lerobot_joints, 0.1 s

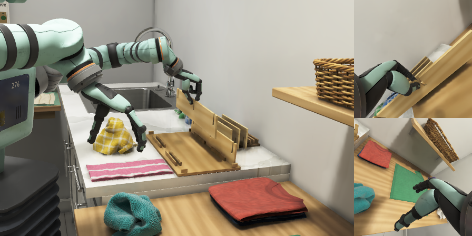R joints 107 76 -75 126 -131 95 -131, 463 -167 203, 0 0 -100, 100 0 0, 81, tips 13 -10 103, 18 89 104, 3 90 105. L joints 58 88 -35 118 91 -107 111, 506 390 162, 10 5 -99, -82 -56 -12, 0, tips 13 -34 103, 14 -46 104, 6 -38 53. Torso joints 240. Base. Camera 721 -806 443, -21 94 -27, 97 23 3
{"right_j1.pos": 107.5, "right_j2.pos": 75.9, "right_j3.pos": -75.5, "right_j4.pos": 125.9, "right_j5.pos": -130.8, "right_j6.pos": 94.9, "right_j7.pos": -131.5, "right_grip.pos": 100, "right_thumb_x.pos": 12.6, "right_thumb_y.pos": -10.3, "right_thumb_z.pos": 103.3, "right_index_x.pos": 17.8, "right_index_y.pos": 89.0, "right_index_z.pos": 104.3, "right_middle_x.pos": 3.4, "right_middle_y.pos": 89.6, "right_middle_z.pos": 105.3, "left_j1.pos": 57.6, "left_j2.pos": 88.4, "left_j3.pos": -35.3, "left_j4.pos": 117.5, "left_j5.pos": 90.8, "left_j6.pos": -106.8, "left_j7.pos": 111.0, "left_grip.pos": 0, "left_thumb_x.pos": 12.9, "left_thumb_y.pos": -33.9, "left_thumb_z.pos": 102.9, "left_index_x.pos": 13.8, "left_index_y.pos": -45.8, "left_index_z.pos": 104.0, "left_middle_x.pos": 5.6, "left_middle_y.pos": -38.1, "left_middle_z.pos": 53.2, "t1.pos": 240.2, "forward.pos": 0.0, "left.pos": 0.0, "turn_left.pos": 0.0}

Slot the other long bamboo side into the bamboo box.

{"right_j1.pos": 107.5, "right_j2.pos": 75.9, "right_j3.pos": -75.5, "right_j4.pos": 125.9, "right_j5.pos": -130.8, "right_j6.pos": 94.9, "right_j7.pos": -131.5, "right_grip.pos": 100, "right_thumb_x.pos": 12.6, "right_thumb_y.pos": -10.3, "right_thumb_z.pos": 103.3, "right_index_x.pos": 17.8, "right_index_y.pos": 89.0, "right_index_z.pos": 104.3, "right_middle_x.pos": 3.4, "right_middle_y.pos": 89.6, "right_middle_z.pos": 105.3, "left_j1.pos": 57.9, "left_j2.pos": 89.5, "left_j3.pos": -36.9, "left_j4.pos": 125.2, "left_j5.pos": 93.2, "left_j6.pos": -110.4, "left_j7.pos": 119.6, "left_grip.pos": 0, "left_thumb_x.pos": 17.2, "left_thumb_y.pos": -61.6, "left_thumb_z.pos": 87.8, "left_index_x.pos": 19.9, "left_index_y.pos": -19.9, "left_index_z.pos": 88.6, "left_middle_x.pos": 5.5, "left_middle_y.pos": -37.7, "left_middle_z.pos": 53.6, "t1.pos": 240.2, "forward.pos": 0.1, "left.pos": 0.0, "turn_left.pos": 0.0}
